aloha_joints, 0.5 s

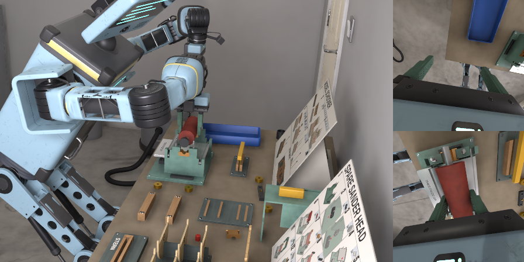R joints 132 25 -87 111 101 -93 -5, 435 -57 128, 0 1 -100, 100 3 1, 50. L joints 140 63 -78 125 -67 108 -113, 386 281 211, 0 0 -100, 0 -100 0, 110. Torso joints 322. Base. Camera 713 -1554 752, -16 91 -38, 98 19 4
[2.447, 1.100, -1.353, 2.181, -1.162, 1.879, -1.980, 1.00, 2.312, 0.429, -1.510, 1.937, 1.758, -1.627, -0.079, 0.45, 0.322, 0.000, 0.000, 0.000]

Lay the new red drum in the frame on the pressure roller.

[2.447, 1.101, -1.353, 2.182, -1.161, 1.879, -1.979, 1.00, 2.294, 0.431, -1.521, 1.946, 1.737, -1.615, -0.065, 0.35, 0.322, 0.000, 0.000, 0.000]
